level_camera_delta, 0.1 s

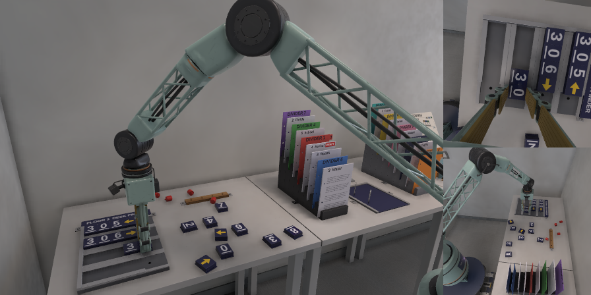R -255 595 828, 0 100 0, -38 0 93, 49. Base. Camera 639, 0 31 95, 100 0 0

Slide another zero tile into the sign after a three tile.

R475502489500500500491 B500500500
